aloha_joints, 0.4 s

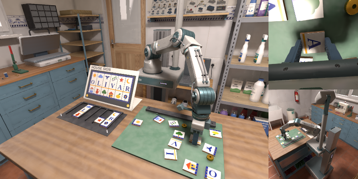R joints -49 65 -19 65 22 53 118, 563 418 22, 0 0 -100, -100 1 0, 49. Torso joints 603. Base. Camera 1148 423 531, -79 -44 -43, -47 88 -3
[-0.860, 1.139, -0.326, 1.138, 0.378, 0.920, 2.062, 0.45, 0.603, 0.000, 0.000, 0.000]

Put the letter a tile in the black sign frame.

[-0.861, 1.118, -0.330, 1.147, 0.374, 0.933, 2.062, 0.35, 0.603, 0.000, 0.000, 0.000]
